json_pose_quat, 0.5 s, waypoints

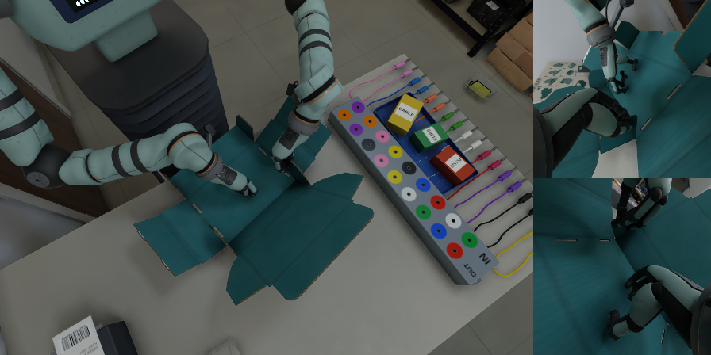R 421 -21 1, 0 0 -100, 93 37 0, 29, tips 13 11 90, 13 68 91, 5 36 63. L 464 98 58, 19 4 -98, -3 100 3, 0, tips 11 -33 104, 18 -44 104, 3 -43 105. Base. Camera 638 -114 697, -26 22 -94, 66 75 0
{"right": {"position": [0.421, -0.021, 0.001], "rotation": [0.001, 0.560, 0.829, 0.000], "gripper": 0.029, "thumb": [0.013, 0.011, 0.090], "index": [0.013, 0.068, 0.091], "middle": [0.005, 0.036, 0.063]}, "left": {"position": [0.464, 0.098, 0.058], "rotation": [0.095, -0.016, 0.995, 0.018], "gripper": 0.000, "thumb": [0.011, -0.033, 0.104], "index": [0.018, -0.044, 0.104], "middle": [0.003, -0.043, 0.105]}, "base": [0.000, 0.000, 0.000]}

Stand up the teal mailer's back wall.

{"right": {"position": [0.420, -0.022, -0.010], "rotation": [0.003, 0.561, 0.828, 0.001], "gripper": 0.033, "thumb": [0.016, 0.008, 0.090], "index": [0.011, 0.074, 0.094]}, "left": {"position": [0.444, 0.098, 0.030], "rotation": [0.127, -0.014, 0.991, 0.030], "thumb": [0.018, -0.054, 0.095], "index": [0.017, -0.034, 0.099], "middle": [0.004, -0.036, 0.102]}}
